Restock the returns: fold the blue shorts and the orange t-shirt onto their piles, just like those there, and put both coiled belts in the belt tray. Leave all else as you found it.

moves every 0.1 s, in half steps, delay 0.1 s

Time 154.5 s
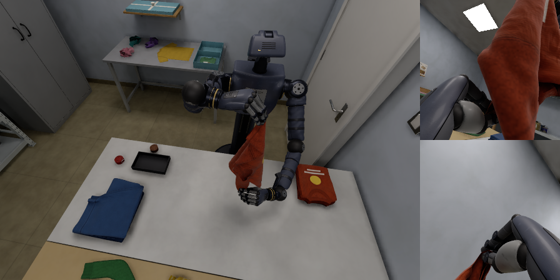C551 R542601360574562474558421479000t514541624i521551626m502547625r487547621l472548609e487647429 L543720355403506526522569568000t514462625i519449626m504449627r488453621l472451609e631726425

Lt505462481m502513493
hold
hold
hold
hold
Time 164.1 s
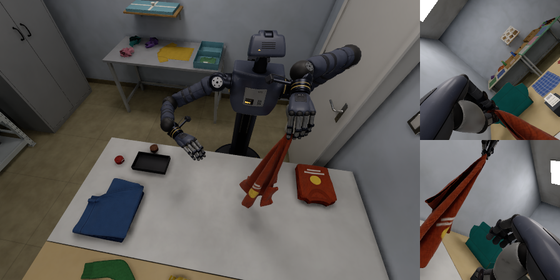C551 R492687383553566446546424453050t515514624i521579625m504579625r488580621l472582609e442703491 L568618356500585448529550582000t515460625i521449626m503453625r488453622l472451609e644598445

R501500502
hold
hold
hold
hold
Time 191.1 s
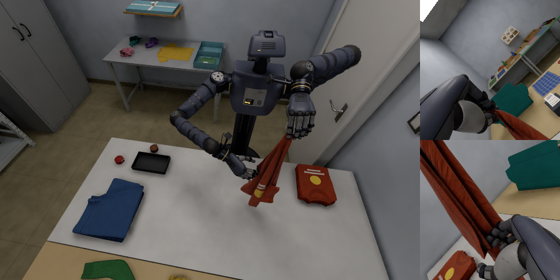C551 R556691371588542521523500403037t515521624i521573626m504573625r487573622l472576609e460691447 L568618356500585448529550582000t515460625i521449626m503453625r488453622l472451609e644598445

R503500488
R503498488
R503498490
R501500494
R500500497
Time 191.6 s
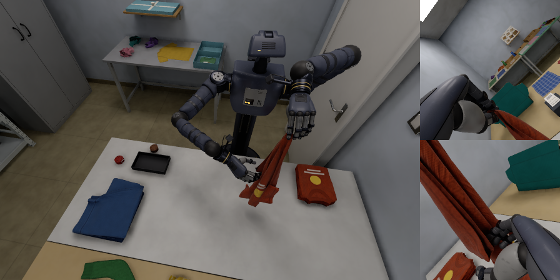C551 R557691368588542521523500403046t515517624i521578626m504578625r487578622l472580609e462691444 L568618356500585448529550582000t515460625i521449626m503453625r488453622l472451609e644598445

hold
hold
hold
hold
hold
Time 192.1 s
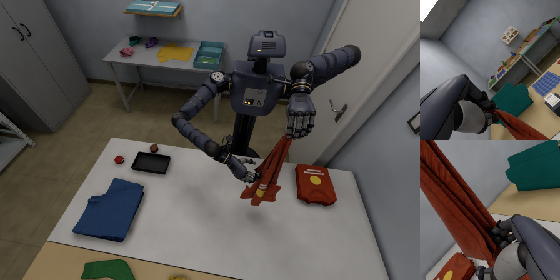C551 R557691367588542521523500403046t515517624i521578626m504578625r487578622l472580609e462691444 L568618356500585448529550582000t515460625i521449626m503453625r488453622l472451609e644598445

hold
hold
hold
hold
hold
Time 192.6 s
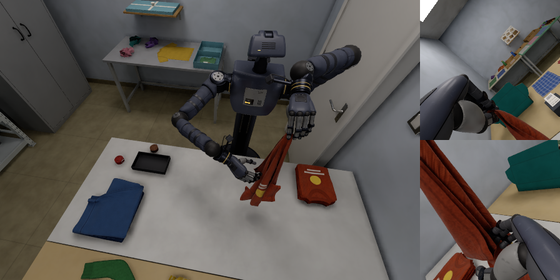C551 R557691367588542521523500403046t515517624i521578626m504578625r487578622l472580609e462691444 L568618356500585448529550582000t515460625i521449626m503453625r488453622l472451609e644598445

hold
hold
hold
hold
hold
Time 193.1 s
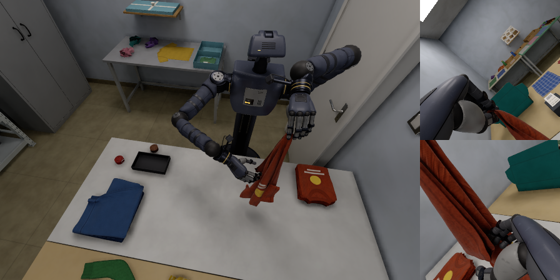C551 R557691367588542521523500403046t515517624i521578626m504578625r487578622l472580609e462691444 L568618356500585448529550582000t515460625i521449626m503453625r488453622l472451609e644598445

hold
hold
hold
hold
hold
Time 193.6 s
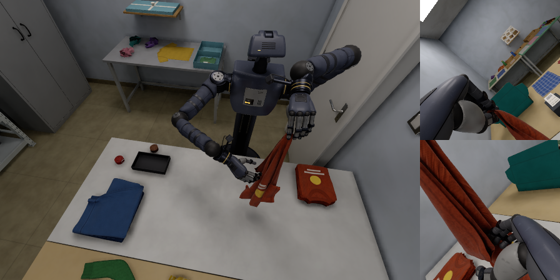C551 R557691367588542521523500403046t515517624i521578626m504578625r487578622l472580609e462691444 L568618356500585448529550582000t515460625i521449626m503453625r488453622l472451609e644598445

hold
hold
hold
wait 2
R504498502
R508498504
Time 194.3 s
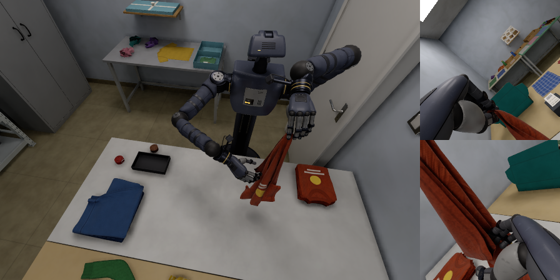C551 R557691367588542521523500403046t515517624i521578626m504578625r487578622l472580609e462691444 L568618356500585448529550582000t515460625i521449626m503453625r488453622l472451609e644598445

R507498502
hold
hold
hold
hold
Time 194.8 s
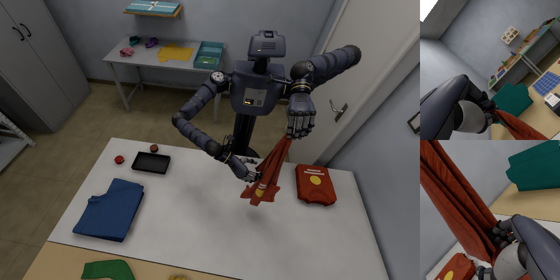C551 R558691368588542521523500403046t515517624i521578626m504578625r487578622l472580609e463691444 L568618356500585448529550582000t515460625i521449626m503453625r488453622l472451609e644598445

hold
Rt500506500i500495500m500495500r500495500l500495500
hold
Rt500506500i500494500m500495500r500495500l500495500
Rt500505500i500494500m500495500r500495500l500495500
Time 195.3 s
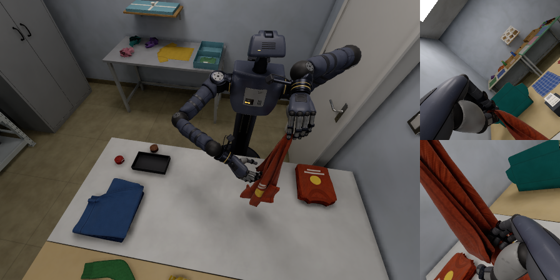C551 R558691368588542521523500403039t515520624i521574626m504574625r487574622l472576609e463691444 L568618356500585448529550582000t515460625i521449626m503453625r488453622l472451609e644598445

Rt500504500i500494500m500495500r500494500l500495500
Rt500504500i500494500m500495500r500495500l500495500
Rt500504500i500494500m500495500r500494500l500495500
Rt500504500i500494500m500495500r500494500l500495500
Rt500504500i500494500m500495500r500494500l500495500
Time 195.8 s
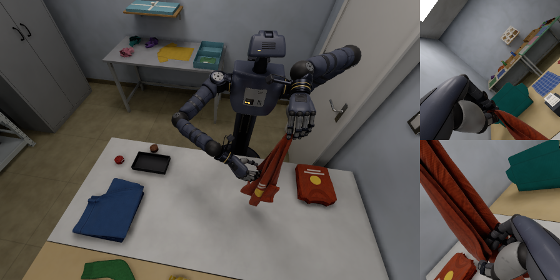C551 R558691368588542521523500403025t515526624i521565626m504567625r487567622l472569609e463691444 L568618356500585448529550582000t515460625i521449626m503453625r488453622l472451609e644598445

Rt500505500i500494500m500495500r500494500l500495500
Ri500494500m500495500r500494500l500495500
Rt500505500i500494500m500495500r500494500l500495500
Rt500505500i500493500m500495500r500494500l500495500
Rt499505500i500493500m500495500r500494500l501494500
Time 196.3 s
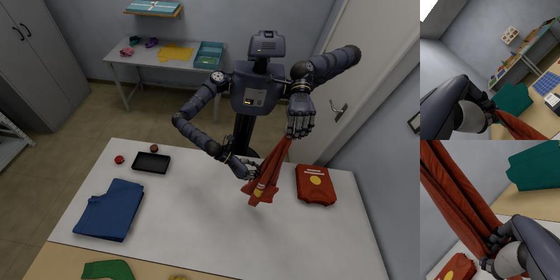C551 R558691368588542521523500403010t515533625i521556626m504559625r487557622l472561609e463691444 L568618356500585448529550582000t515460625i521449626m503453625r488453622l472451609e644598445

Rt499505500i500493499m500495500r500494500l501494500
Rt500505500i500494498m500495500r500494500l500494500
Rt500506500m500495500r500495499l500495500
Rt500508500m500494500l500495500
Rt500504499m500494500
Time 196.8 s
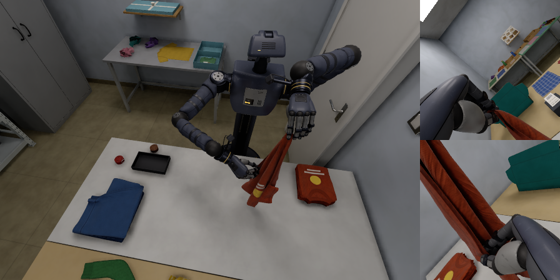C551 R558691368588542521523500403000t515537625i521551626m504552626r487548622l472552609e463691444 L568618356500585448529550582000t515460625i521449626m503453625r488453622l472451609e644598445

Rt502516495i499491497m500496498
Rt503530487i498484493m500493495
Rt505540480i497479490m501491493
hold
Rm501491495
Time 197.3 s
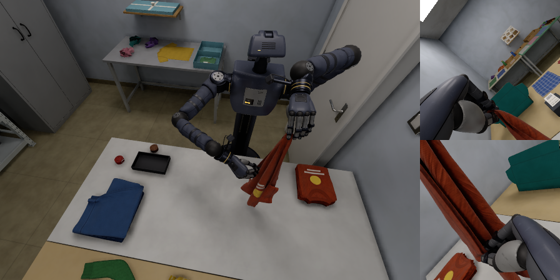C551 R558691368588542521523500403000t514539625i521551626m504549625r487547621l472549609e463691444 L568618356500585448529550582000t515460625i521449626m503453625r488453622l472451609e644598445

hold
hold
hold
hold
hold
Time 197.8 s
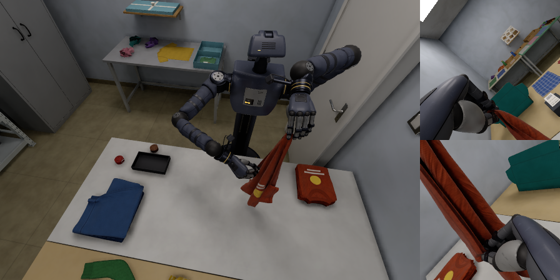C551 R558691368588542521523500403000t515542625i522552626m504546624r487547621l472549609e463691444 L568618356500585448529550582000t515460625i521449626m503453625r488453622l472451609e644598445

hold
hold
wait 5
R498500501
R487496500499502506500
R472490499497506512500 L501502502500498500500e503504490
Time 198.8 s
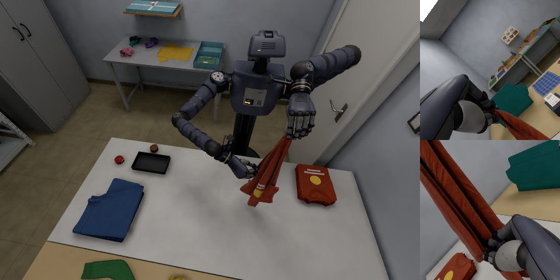C551 R557691368588543521523500403000t515543625i522552626m504544623r487547621l472549609e463691444 L568618356500585448529550582000t515460625i521449626m503453625r488453622l472451609e644598445

R454482499493510518500 L500502503502496499500e502506486
R443476500491512524500 L500504503502496499500e499506488
R438474501490512527500 L498506501500496497500e496506491
R440472503492512526500t505533482 L498506504500494497500e496506491
R441470504492512526500 L500504503502494499500e494506489
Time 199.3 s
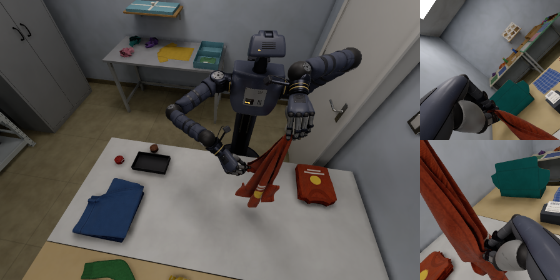C551 R543686367579561508513497401000t514544624i522552626m504544622r487547621l472549609e455681448 L568619356503586449527549583000t515460625i521449626m503453625r488453622l472451609e644600442

R441468504490514527500 L500504503503496498500e497506490
R443464508492512526500 L500504503502496499500
R444462509492512523500 L501504502500496497500
R447462510492510523500e484462522 L500504503500496497500
R449460508492510523500e486460521 L498502501502496499500e496494501
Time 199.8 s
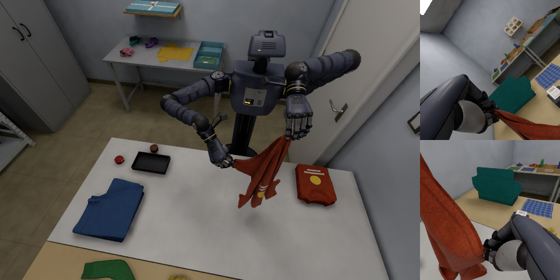C551 R527677368563578494503491400000t514544624i522552626m504544622r487547621l472549609e449671455 L568621357507586450525547585000t515460625i521449626m503453625r488453622l472451609e642601441

R452456509492512523500 L498504501502496499500e491500502
R453454508492512523500 L501506502500496497500
R455452506491512524500 L500504503500496497500
R458448507492512526500 L500502503502496499500
R462446509494512525500 L500504503502496499500
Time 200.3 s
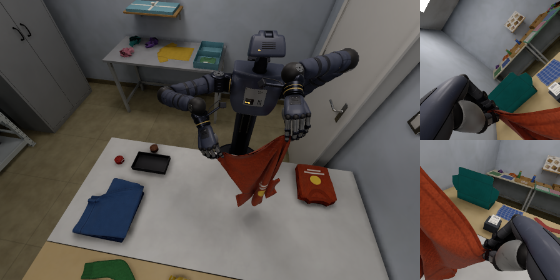C551 R513665370542589482494483402000t514545624i523553626m504544622r487547621l472549609e446661459 L568622357510587451522546586000t515460625i521449626m503453625r488453622l472451609e640600441

R465444506492512523500 L500504503502496499500
R468444504491510524500 L498504501502496499500
R472442503492510526500e510458500 L498504501502496499500
R475438504492514526500 L500506503502496496500
R480436503490514527500 L501504502502494496500
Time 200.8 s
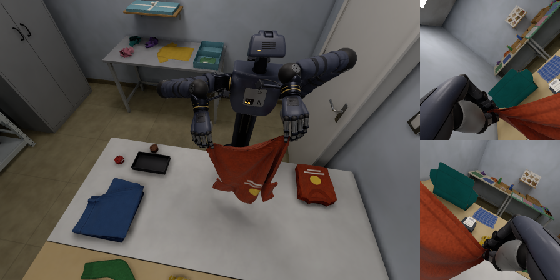C551 R502650371518594472489474404000t514545624i523553626m504544622r487547621l472549609e447652460 L568623357513587453520544587000t515460625i521449626m503453625r488453622l472451609e638600441

R484436502490512527500 L501504502
R486436501490514527500 L500506503502496499500
R490436500490514527500 L500506503502494499500
R492436499490514527500 L500504503500494497500e494504492
R494448499494510522500 L498504501e499508486
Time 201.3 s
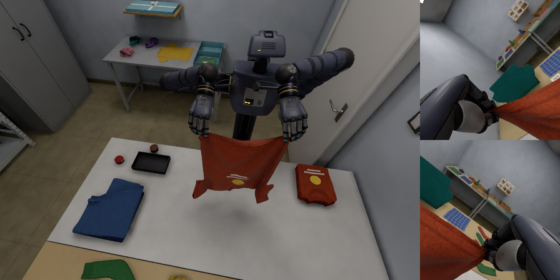C551 R497632371490592463485462409000t514545624i523553626m504544622r487547621l472549609e453640458 L568625358517588455516543589000t515460625i521449626m503453625r488453622l472451609e635599441

R497464500496508515500 L500504500502498499500e500508487
R500482500496504508500
R500494500
hold
R498500501
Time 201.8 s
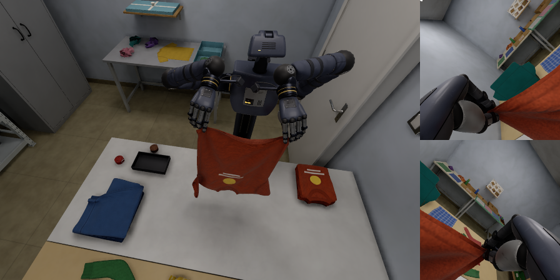C551 R496625371479590461485457411000t514545624i523553626m504544622r487547621l472549609e457635456 L568626358519588456515542589000t515460625i521449626m503453625r488453622l472451609e635601439

hold
hold
hold
hold
L501498502
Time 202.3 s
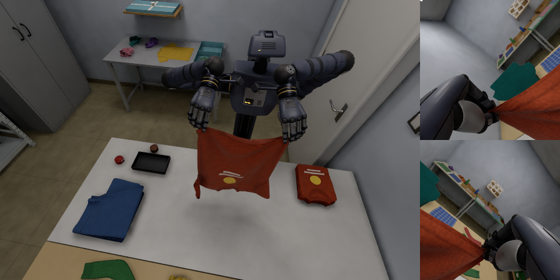C551 R496625371480590461485457411000t514545624i523553626m504544622r487547621l472549609e457635456 L568626358519588456515542589000t515460625i521449626m503453625r488453622l472451609e635601439

hold
hold
hold
hold
hold
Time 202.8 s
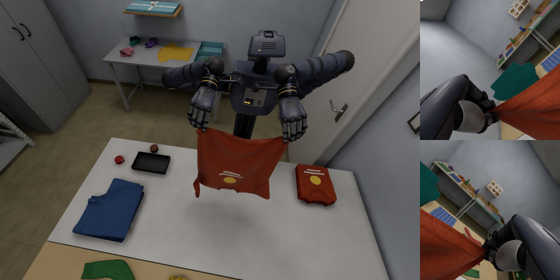C551 R496626371480590461485457411000t514545624i523553626m504544622r487547621l472549609e457635456 L568625358519588455515542589000t515460625i521449626m503453625r488453622l472451609e635601439

hold
hold
hold
hold
hold
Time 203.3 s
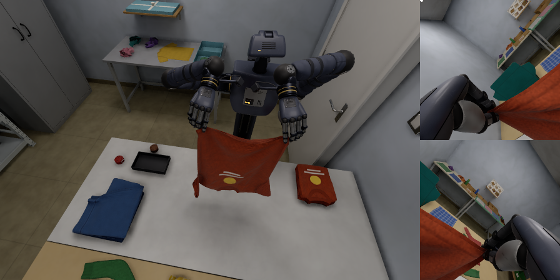C551 R496626371480590461485457411000t514545624i523553626m504544622r487547621l472549609e457635456 L568625358519588455515542589000t515460625i521449626m503453625r488453622l472451609e635601439

hold
hold
hold
hold
hold
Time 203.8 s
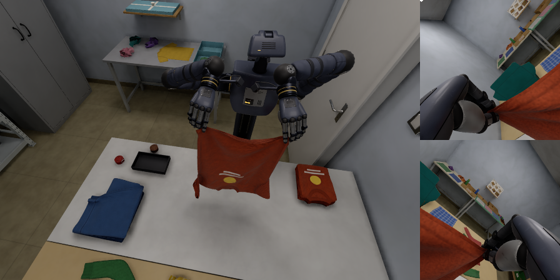C551 R496626371480590461485457411000t514545624i523553626m504544622r487547621l472549609e457635456 L568625358519588455515542589000t515460625i521449626m503453625r488453622l472451609e635601439

hold
hold
hold
hold
hold
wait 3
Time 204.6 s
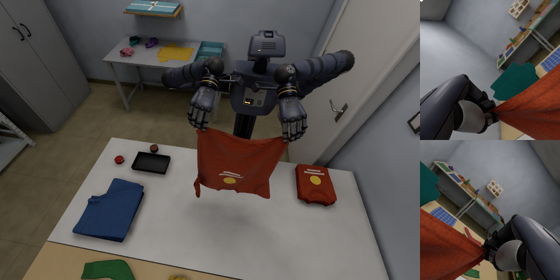C551 R496626371480590461485457411000t514545624i523553626m504544622r487547621l472549609e457635456 L568625358519588455515542589000t515460625i521449626m503453625r488453622l472451609e635601439

hold
hold
hold
hold
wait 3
B498500506
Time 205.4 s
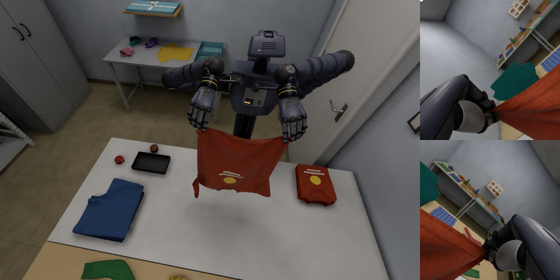C551 R496626371480590461485457411000t514545624i523553626m504544622r487547621l472549609e457635456 L568625358519588455515542589000t515460625i521449626m503453625r488453622l472451609e635601439

B494500519
R504498502 L504500502 B488500536
B484499550
R511496504 B480499561
L508496504 B478499567
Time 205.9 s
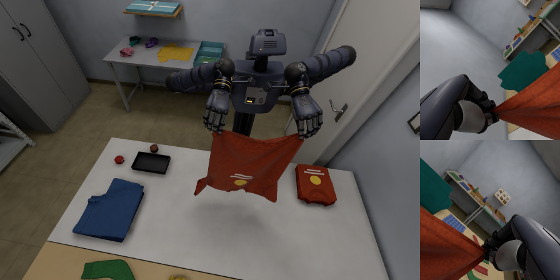C551 R514626368485590459496457410000t514545624i523553626m504544622r487547621l472549609e463635450 L587626364524588458505542591000t515460625i521449626m503453625r488453622l472451609e643601449

R501498502 L502498503 B477499570
B477498569
B479499565
B482499555
B485499544
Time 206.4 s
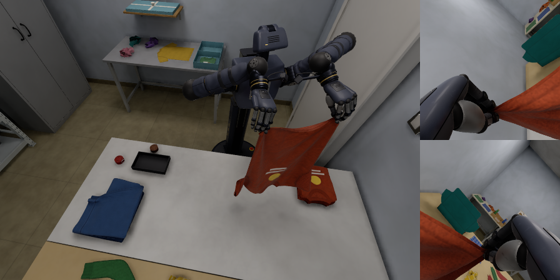C551 R553625370495590456519457411000t514545624i523552626m504545623r487547621l472549609e483634435 L625625385534588465482542589000t515460625i521449626m503453625r488453622l472451609e657601481

B489499531
L495500496 B495500514
R493502498 L494500495 B498500497
B495500481
L495502496 B489500466
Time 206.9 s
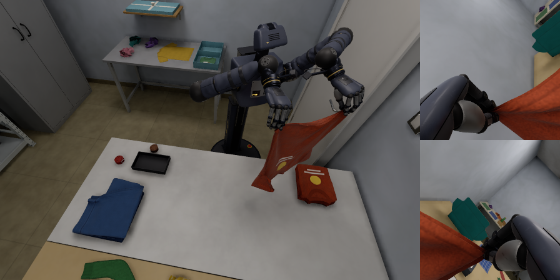C551 R563625372498590456524457413000t514545624i523552626m504545623r487547621l472549609e491634432 L633625392536588468476542587000t515460625i521449626m503453625r488453622l472451609e660601494

R492496506500500500500 B484500452
L493494510 B481501441
R493494510 L493494508 B479501432
B477501429
B477501430
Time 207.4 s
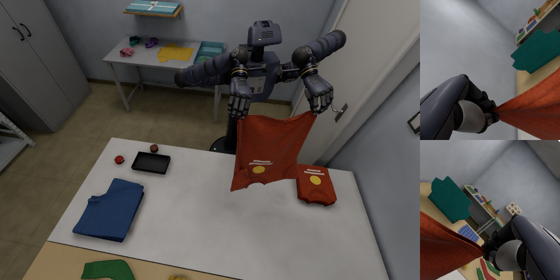C551 R527625388489590457506457410000t514545624i523552626m504545623r487547621l472549609e472635458 L600625392529588461494542590000t515460625i521449626m503453625r488453622l472451609e649601487

B478501434
B481501441
B485501452
R503500498 B489500466
L504502495 B494500483
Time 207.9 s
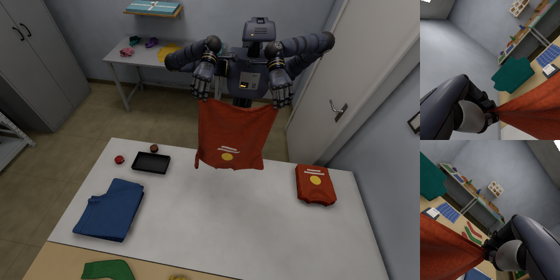C551 R494625412480590460486457411000t514545624i523553626m504545623r487547621l472549609e455635494 L567625400520587456514542589000t515460625i521449626m503453625r488453622l472451609e634601481

R507502492 L508502494
hold
R505500496
R500500500
hold
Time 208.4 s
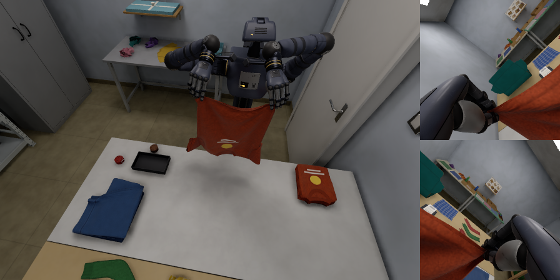C551 R493626413479590461485458411000t514545624i523553626m504545623r487547621l472549609e454635499 L565626400519588456516542589000t515460625i521449626m503453625r488453622l472451609e632601481

hold
hold
hold
hold
hold
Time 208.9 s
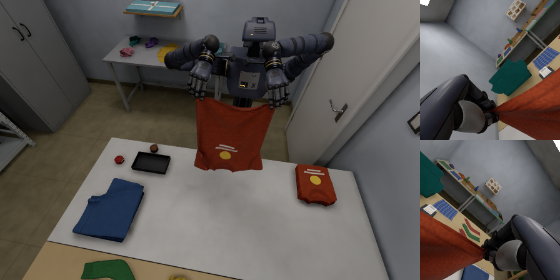C551 R493626413479590461485458411000t514545624i523553626m504545623r487547621l472549609e454635499 L565625400519588455516542589000t515460625i521449626m503453625r488453622l472451609e632601481

hold
hold
hold
hold
R498500511502500499500 L500500510502500499500
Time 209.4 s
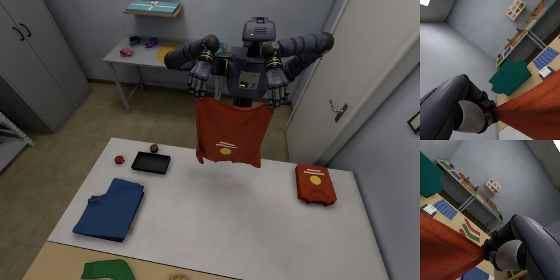C551 R493626413479590461485458411000t514545624i523553626m504545623r487547621l472549609e454635499 L565625401519588455516542589000t515460625i521449626m503453625r488453622l472451609e632601481

R495500524504500499500 L498500524504500499500
R492500539507500500500 L496500541507500500500
R490502550507500500500 L494502549507500500500
R488504554509500498500 L496504551509500498500
R488506551509500498500 L496508551509500498500e502488519
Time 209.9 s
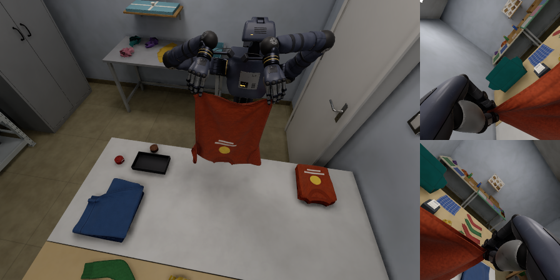C551 R491626422480592465484462409000t514545624i523553626m504545623r487547621l472549609e451635502 L564626409519590460516537591000t515460625i521449626m503453625r488453622l472451609e633600483

R490508550509500498500 L494510549509500498500
R490510550512500499500 L494512549510500497500
R490512550512500499500 L494512549510500497500
R492514549512500499500 L494514549510500500500
R492516549510500497500e485502526 L493516550510500500500
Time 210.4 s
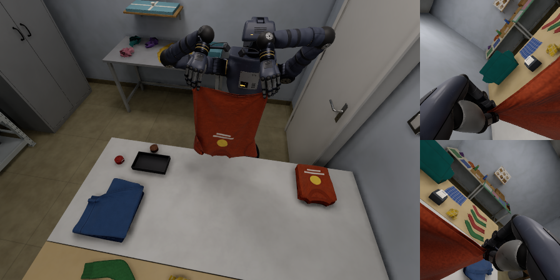C551 R488629436481595474484471406000t514545624i523553626m504545623r487547621l472549609e447636508 L563629423521592468516529594000t515460625i521449626m503453625r488453622l472451609e634597487

R490516547509500498500 L493516548510500497500e502504493
R490518547509500498500 L492518546510500497500e500506490
R492522546510500497500 L494524545509500498500
R492526543512500499500 L491526544509500498500
R492528543510500500500 L492528543509500498500
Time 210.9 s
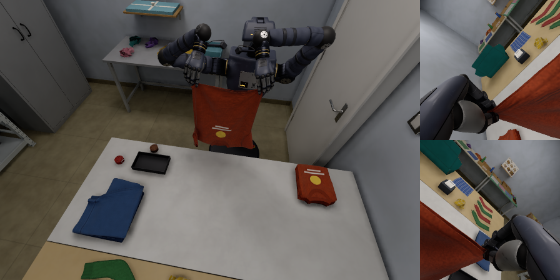C551 R486635450483597482484479404000t514545624i523553626m504545623r487547621l472549609e442639516 L561635437522594476517521596000t515460625i521449626m503453625r488453622l472451609e635597487

R492530543509500498500 L492530543509500498500
R494532539509500498500 L493532540509500498500
R494536535509500498500 L494536535512500499500
R493540530510500497500 L494542529512500499500
R495544524512500499500 L495546524509500498500e490502497
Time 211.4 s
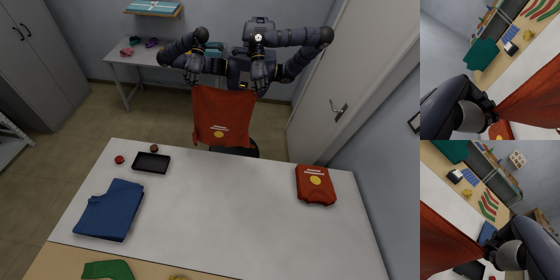C551 R484644461484598490484487402000t514545624i523553626m504545623r487547621l472549609e438644522 L559644448523596484517512598000t515460625i521449626m503453625r488453622l472451609e633597487

R499548518510500500500 L496548521509500498500e492502496
R499550516507500500500 L498548517509500498500e493506490
R497550512506500498500 L498550511507500500500e492506486
R497552510506502498500 L499552508506500498500
R499552508506500498500 L499552508504500499500
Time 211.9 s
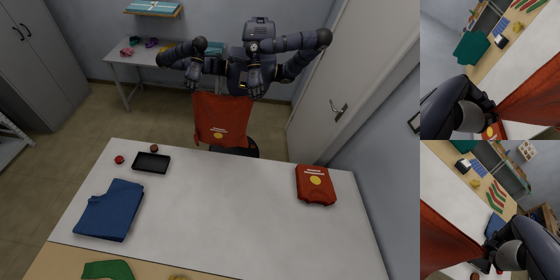C551 R483658466485599497483495402000t514545624i523553626m504545623r487547621l472549609e435650527 L558658453525597491517505598000t515460625i521449626m503453625r488453622l472451609e631598485

R499552506504500499500 L499552506506500501500
R501550504504500499500 L500550503506500501500
R501540502504500499500 L500542503504500499500
R500528500503500500500 L501530502
R500516500 L500514500
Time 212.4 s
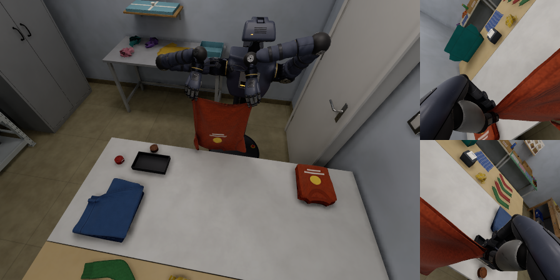C551 R483671467486599502483499401000t514545624i523553626m504545623r487547621l472549609e433655532 L558671454525597495517500599000t515460625i521449626m503453625r488453622l472451609e628601480

hold
L501500502
hold
hold
hold
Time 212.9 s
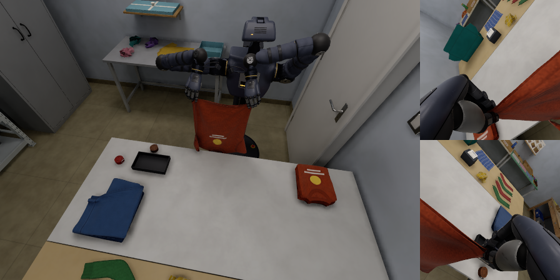C551 R483672467486599502483499401000t514545624i523553626m504545623r487547621l472549609e433656532 L558672454525597495517501599000t515460625i521449626m503453625r488453622l472451609e628601479

hold
R499498498 L499498498
hold
L500500500
hold
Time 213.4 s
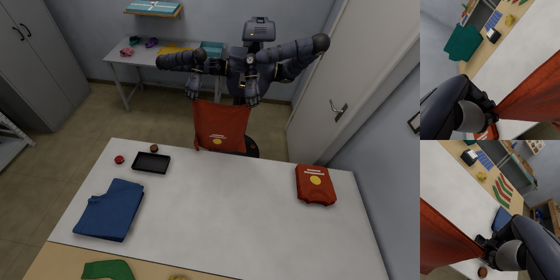C551 R483672466486599502483499401000t514545624i523553626m504545623r487547621l472549609e433656532 L558672454525597495517501599000t515460625i521449626m503453625r488453622l472451609e628601479

hold
hold
hold
hold
hold
